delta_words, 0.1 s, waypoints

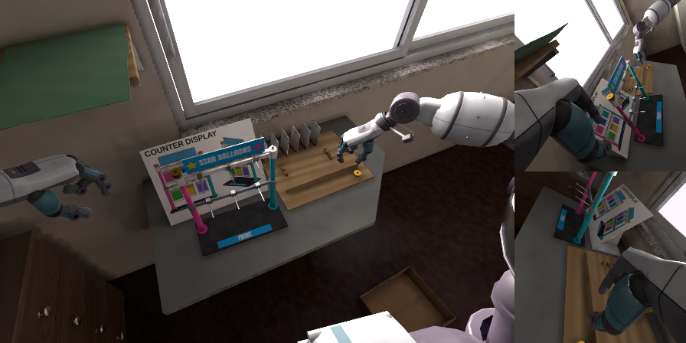R 311 728 648, 0 100 1, -99 0 11, 23, tips 22 28 154, 23 88 155, 9 54 92. L -375 446 305, 11 98 18, -54 21 -82, 20, tips 22 -30 153, 23 -86 155, 8 -54 93. Base. Camera 865, -4 77 64, 100 5 0

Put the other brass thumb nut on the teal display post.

R right 47 down 58 away 22 ccw 2 open 1t500500500i500500500m500500499 L right 0 tipaway 0 open 1t500500500i500500500m500500500 B500500501
